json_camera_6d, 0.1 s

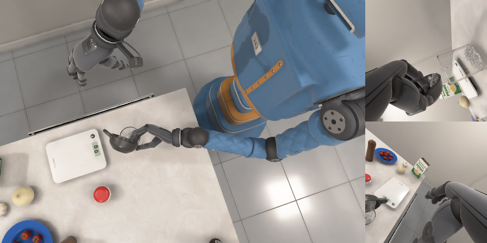R -211 -128 629, -1 16 99, -95 31 -6, 96, tips 17 -13 122, 29 106 124, 6 107 125, -18 107 121. L -162 88 857, -79 60 12, 61 79 1, 0, tips 17 -41 122, 25 -59 124, 6 -57 124, -14 -65 121. Camera 1007, 1 -16 -99
{"right": {"position": [-0.211, -0.128, 0.629], "rotation": [0.315, 0.938, -0.146, -0.949, 0.310, -0.057], "gripper": 0.096, "thumb": [0.017, -0.013, 0.122], "index": [0.029, 0.106, 0.124], "middle": [0.006, 0.107, 0.125], "ring": [-0.018, 0.107, 0.121]}, "left": {"position": [-0.162, 0.088, 0.857], "rotation": [0.086, -0.082, 0.993, 0.610, 0.793, 0.013], "gripper": 0.000, "thumb": [0.017, -0.041, 0.122], "index": [0.025, -0.059, 0.124], "middle": [0.006, -0.057, 0.124], "ring": [-0.014, -0.065, 0.121]}}

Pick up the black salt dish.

{"right": {"position": [-0.211, -0.128, 0.629], "rotation": [0.315, 0.938, -0.146, -0.949, 0.310, -0.058], "gripper": 0.096, "thumb": [0.017, -0.013, 0.122], "index": [0.029, 0.106, 0.124], "middle": [0.006, 0.107, 0.125], "ring": [-0.018, 0.107, 0.121]}, "left": {"position": [-0.162, 0.089, 0.855], "rotation": [0.087, -0.091, 0.992, 0.610, 0.792, 0.019], "gripper": 0.000, "thumb": [0.023, -0.075, 0.103], "index": [0.023, -0.039, 0.115], "middle": [0.006, -0.046, 0.119], "ring": [-0.014, -0.059, 0.119]}}
